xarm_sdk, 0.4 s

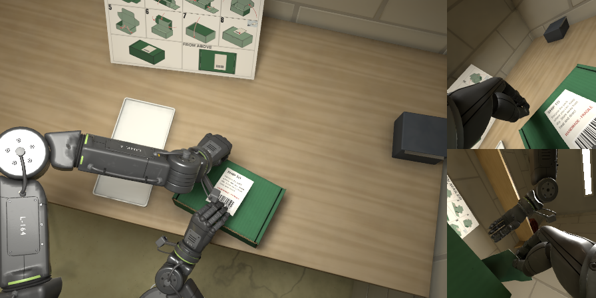R 431 5 953, 90 -35 -25, 28 4 96, 0, tips 13 29 104, 18 38 104, 3 38 105, -11 38 102, -24 40 92. L 532 31 976, 8 -3 -100, -94 33 -9, 0, tips 12 -35 104, 18 -43 106, 4 -41 105, -11 -42 102, -23 -44 92. Base. Camera 218 -82 2043, 30 10 -95, 33 -94 0
right.set_servo_cartesian([431.0, 4.9, 952.6, 104.8, 7.9, 70.6])
right.set_gripper_position(0)
right.move_thumb(13.2, 29.4, 103.6)
right.move_index(17.6, 37.9, 104.0)
right.move_middle(3.1, 37.7, 105.2)
right.move_ring(-10.7, 38.2, 101.9)
right.move_little(-23.6, 39.9, 92.1)
left.set_servo_cartesian([531.9, 31.0, 975.9, -175.0, -0.2, -109.2])
left.set_gripper_position(0)
left.move_thumb(12.4, -35.0, 104.3)
left.move_index(18.0, -42.6, 105.6)
left.move_middle(3.6, -41.4, 105.0)
left.move_ring(-10.8, -42.1, 102.3)
left.move_little(-22.9, -44.0, 91.7)
base.move(0.0, 0.0, 0.0)

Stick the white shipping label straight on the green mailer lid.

right.set_servo_cartesian([427.8, 4.6, 934.4, 104.9, 7.9, 70.8])
right.set_gripper_position(5)
right.move_thumb(14.5, 42.2, 99.3)
right.move_index(16.2, 28.9, 100.1)
right.move_middle(4.0, 33.0, 102.5)
right.move_ring(-10.6, 37.9, 101.8)
right.move_little(-23.5, 39.8, 92.2)
left.set_servo_cartesian([531.4, 5.1, 960.3, -175.0, -0.1, -109.2])
left.move_thumb(13.2, -39.0, 103.1)
left.move_index(17.5, -39.1, 104.4)
left.move_middle(3.7, -40.5, 104.6)
left.move_little(-22.9, -44.5, 91.6)
base.move(0.1, 0.0, 0.0)
